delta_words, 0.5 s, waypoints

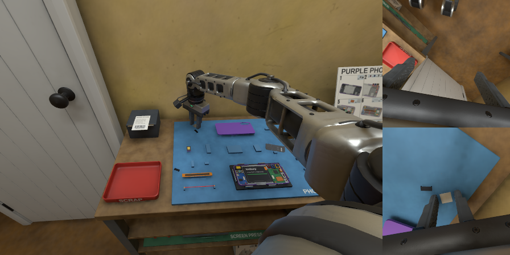R 18 454 576, 0 100 0, -71 0 70, 30. L -272 171 42, 0 100 0, -82 0 -57, 110. Base. Head -35 39. Camera 476, 0 64 77, 100 0 0

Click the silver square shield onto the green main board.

R up 7 tipaway 0 close 14 L right 0 B500500500 E501500
